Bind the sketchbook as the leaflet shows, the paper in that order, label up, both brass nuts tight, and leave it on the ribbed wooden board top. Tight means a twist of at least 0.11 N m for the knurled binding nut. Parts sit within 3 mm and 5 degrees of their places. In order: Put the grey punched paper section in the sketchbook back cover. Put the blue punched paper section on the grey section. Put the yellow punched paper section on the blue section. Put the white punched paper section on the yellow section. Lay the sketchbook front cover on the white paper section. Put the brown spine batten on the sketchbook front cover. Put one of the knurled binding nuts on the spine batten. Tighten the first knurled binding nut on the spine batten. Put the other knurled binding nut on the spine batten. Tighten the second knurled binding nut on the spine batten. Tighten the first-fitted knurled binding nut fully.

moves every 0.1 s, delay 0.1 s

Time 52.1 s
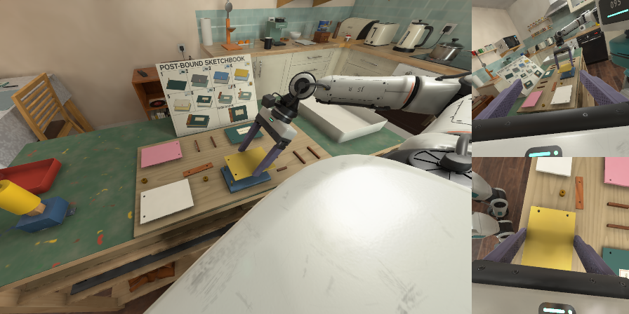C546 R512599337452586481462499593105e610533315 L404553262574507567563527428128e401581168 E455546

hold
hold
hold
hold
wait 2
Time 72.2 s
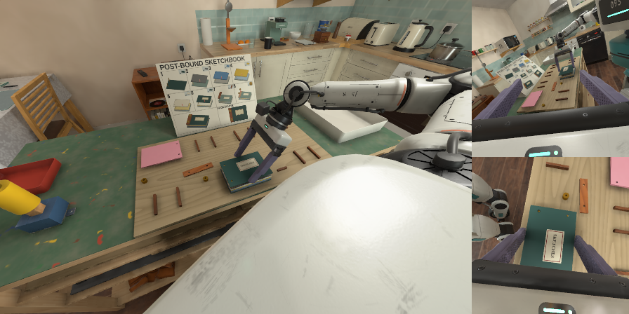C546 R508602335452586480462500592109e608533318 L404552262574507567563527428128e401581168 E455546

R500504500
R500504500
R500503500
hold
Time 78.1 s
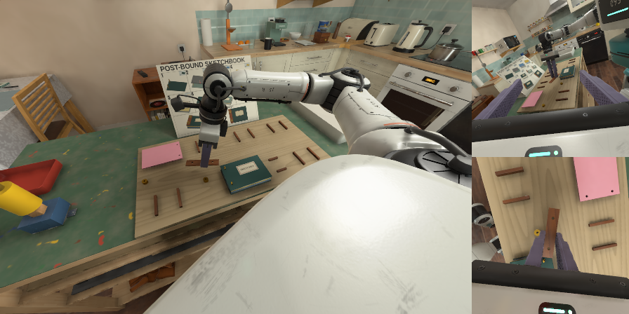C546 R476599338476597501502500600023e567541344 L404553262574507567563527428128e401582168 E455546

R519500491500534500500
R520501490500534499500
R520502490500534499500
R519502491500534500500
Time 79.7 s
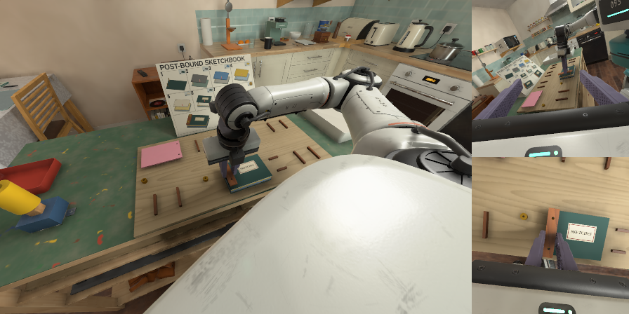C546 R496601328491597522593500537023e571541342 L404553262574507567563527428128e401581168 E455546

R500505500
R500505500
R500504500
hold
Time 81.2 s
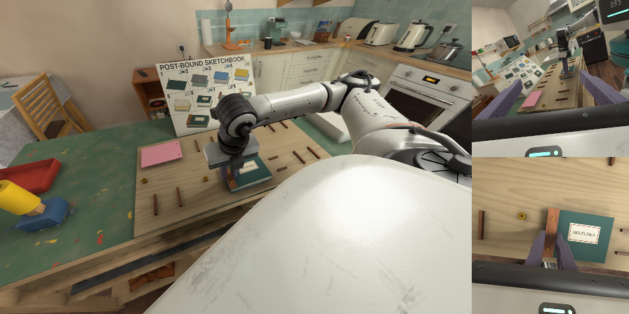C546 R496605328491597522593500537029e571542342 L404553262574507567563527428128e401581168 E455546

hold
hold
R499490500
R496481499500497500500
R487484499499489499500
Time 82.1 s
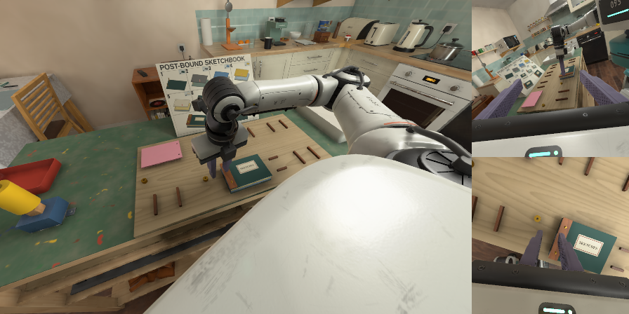C546 R486599327488598516579500561035e563541344 L404553262574507567563527428128e401581168 E455546

R454503499498461497497
R453503499498461497500
R453504499499461497500
R453504499500460496500
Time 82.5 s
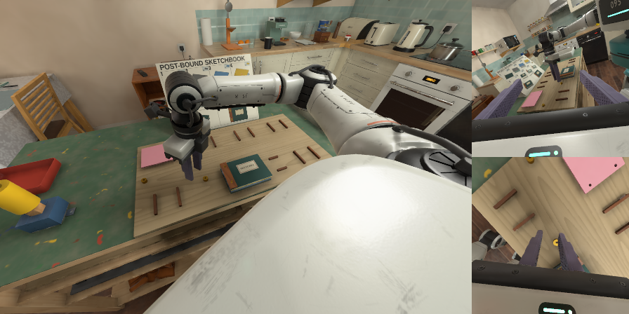C546 R465600327487599504532500595035e545541346 L404552262574507567563527428128e401581168 E455546

R453503499500459496500
R453503500501459497500
R453503501502460497500
R454503502503461497500
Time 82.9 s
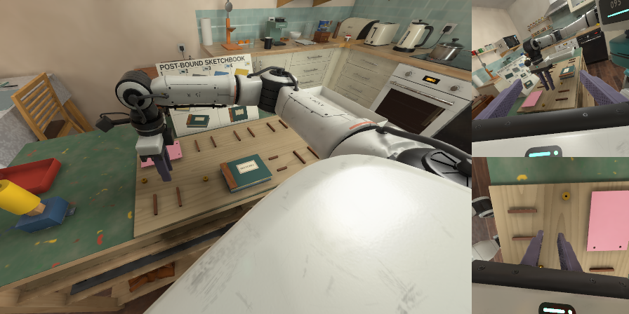C546 R445602326494600497472501596032e522541341 L404552262574507567563527428128e401581168 E455546

R457503502503464497500
R467502502503472498500
R478501502503481500500
R489500502502490501500
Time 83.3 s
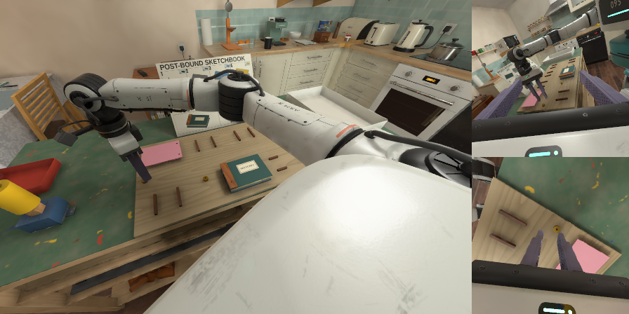C546 R427603327501600498427502569032e501539330 L404552262574507567563527428128e401581168 E455546

hold
hold
hold
R500506500500500500500
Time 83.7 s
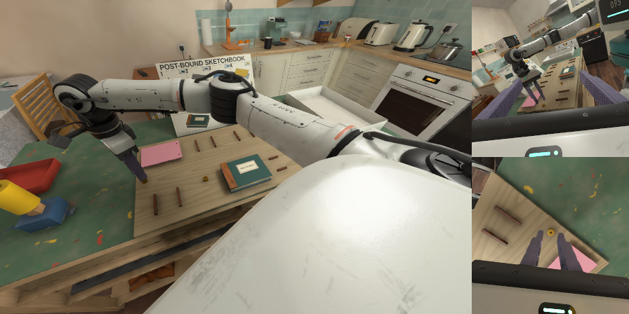C546 R424603327500600500421500562032e499539328 L404552262574507567563527428128e401581168 E455546

R500512501
R500514501
R499514501
R500513500
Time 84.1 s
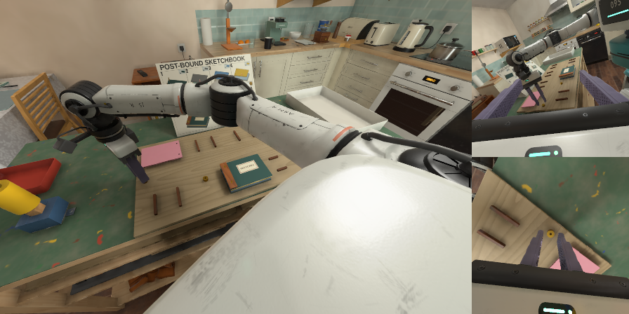C546 R424607327500600500421500562032e499541328 L404552262574507567563527428128e401581168 E455546

R500511500
R500506500
R500502500
hold
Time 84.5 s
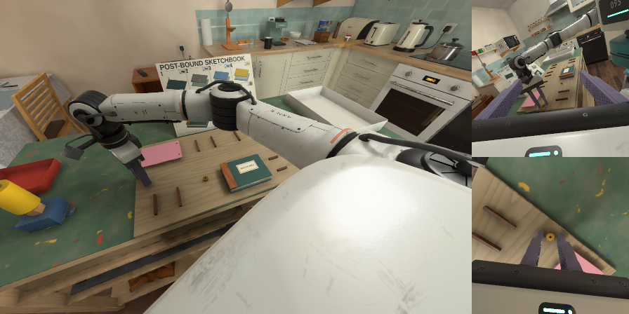C546 R424611327500600500421500562032e499543328 L404552262574507567563527428128e401581168 E455546

R500500500500500500468
hold
hold
hold
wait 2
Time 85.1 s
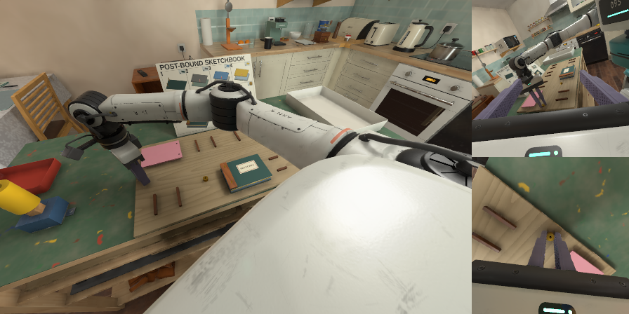C546 R424611327500600500421500562017e499543328 L404552262574507567563527428128e401581168 E455546

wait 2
R500488500
R500476500
R503468500500497500500
R509468501500492500500
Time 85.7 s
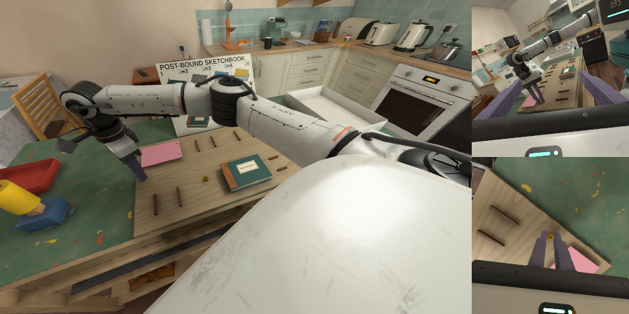C546 R424605327500600500421500561017e499540328 L404552262574507567563527428128e401581168 E455546

R520478504500482500500
R532491505500471500500
R542497506500463499500
R547498507500458499500
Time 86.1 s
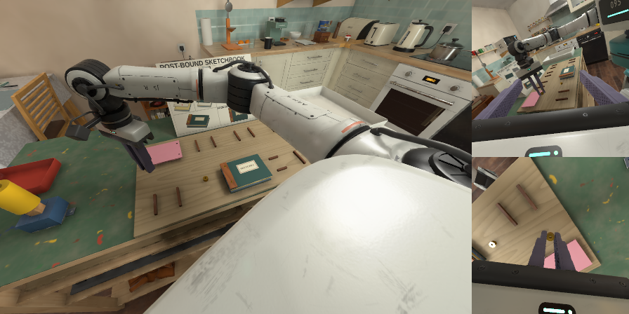C546 R434597329499600501405499532017e507536334 L404552262574507567563527428128e401581168 E455546

R549498507499456499500
R549499507499456498500
R549499507500456498500
R549498507500456499500
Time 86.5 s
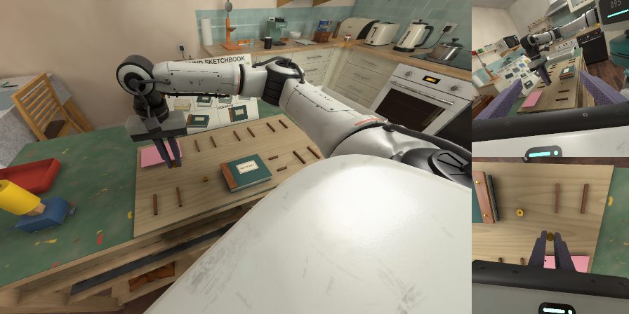C546 R456596332499600501406499466017e527537343 L404552262574507567563527428128e401581168 E455546

R549497507499456499500
R548498507499457499500
R547498507500458499500
R544498507500461499500
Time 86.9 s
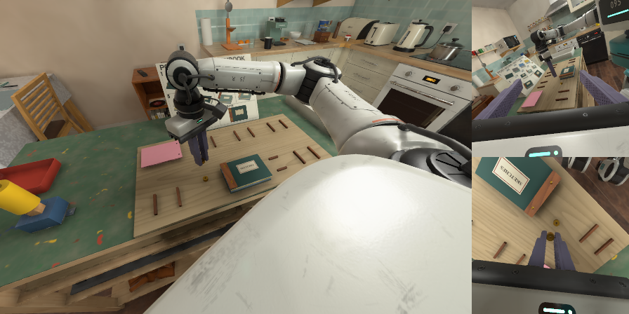C546 R477594336499600500447499415017e549537346 L404552262574507567563527428128e401581168 E455546

R534499505500469499500
R522500503500479499500
R511500501500490499500
R503499500500497499500
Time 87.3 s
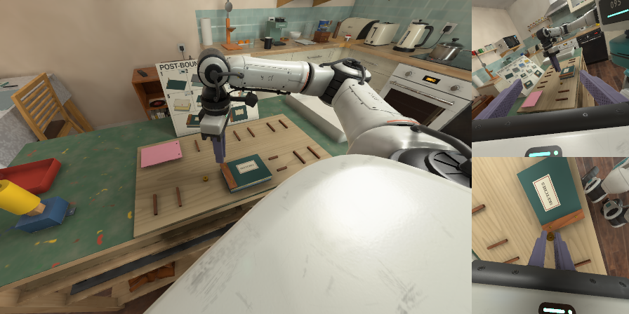C546 R490594337499600500485500401017e564538344 L404552262574507567563527428128e401581168 E455546

hold
R500500501
hold
hold
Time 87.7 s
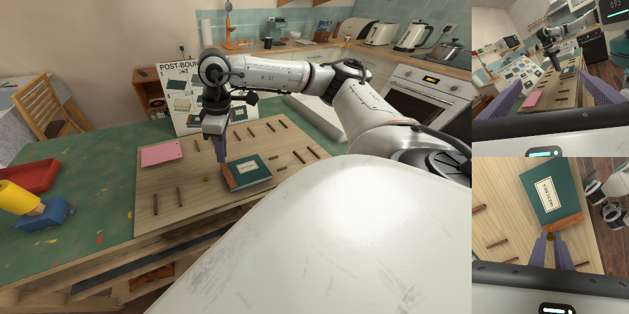C546 R490594338500600500486500401017e564537344 L404552262574507567563527428128e401581168 E455546

hold
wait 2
R502507499500497500500
R504513499500494500500e506500499
R503515499500495501500
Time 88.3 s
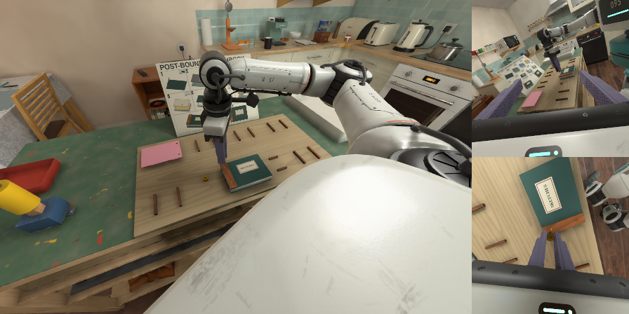C546 R491596337500600500489500401017e565538344 L404552262574507567563527428128e401581168 E455546

R502513499500497501500
R501510500
R500506501500499500500
R500505500
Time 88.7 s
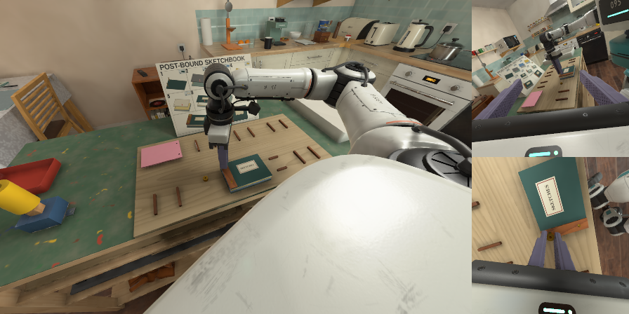C546 R492601337500600500493500400017e567539344 L404552262574507567563527428128e401581168 E455546

R500504500
R500503500
R500502500500504500500
R500501500500523500500
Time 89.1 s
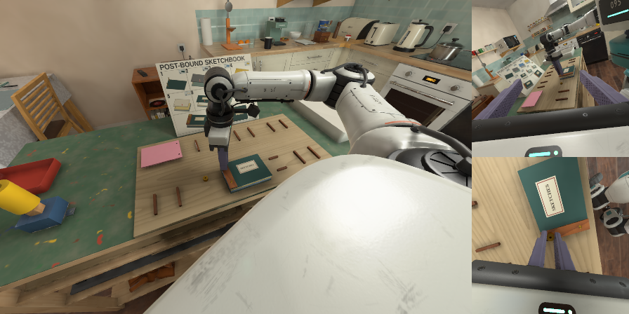C546 R492603337500600500493500400017e567539344 L404552262574507567563527428128e401581168 E455546

R500501500500544500500
R500501500500553500500
R500501500500554500500
R500501500499555500500
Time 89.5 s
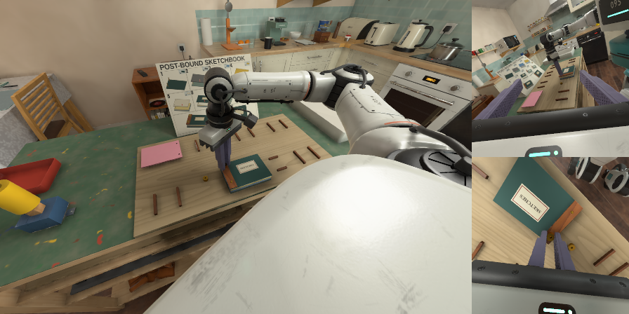C546 R492603337500600500434500425017e566540344 L404552262574507567563527428128e401581168 E455546

R500501500499555501500e501499499
R500501500500554501500 Le500499500
R500501500500554500500e501499500
R500501500499555500500
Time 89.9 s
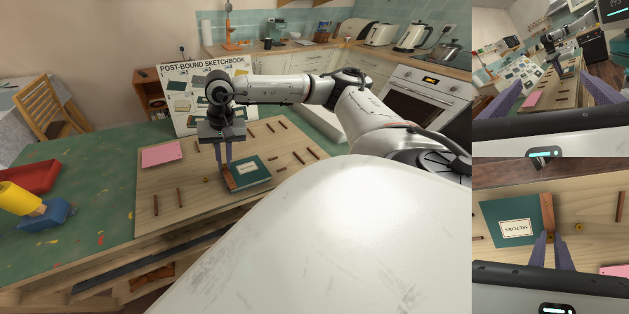C546 R492603338500600501400500498017e567541344 L404553262574507567563527428128e401581168 E455546

R500501499499555500500
R500501499500555500500
R500501499500555500500e501499500
R500501499500555501500
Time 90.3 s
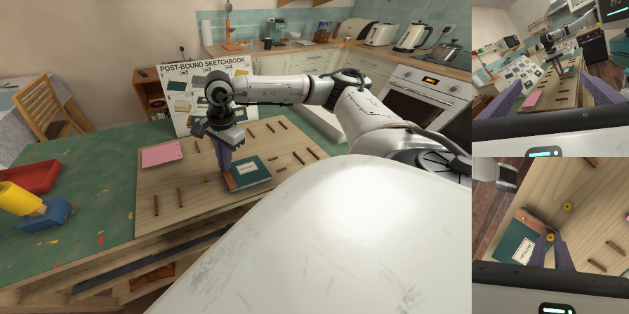C546 R492604337500600500432500573017e567542343 L404554262574507567563527428128e402582168 E455546

R500501500500554501500
R500501500499554500500
R500501500499555500500
R500501500500555500500e500498501
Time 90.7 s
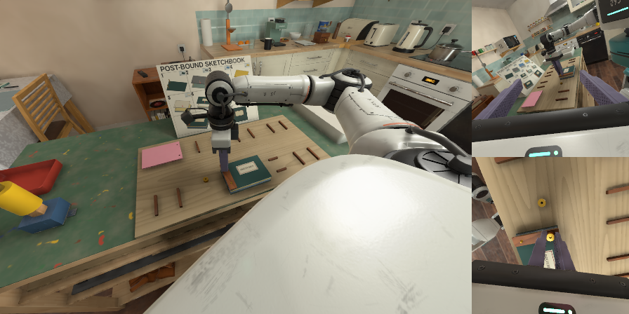C546 R492604337500600500508500600017e567542343 L404554262574507567563527428128e402582168 E455546

R500501500500555500500
R500501500500555500500
R500501500500554500500
R500501500500554500500
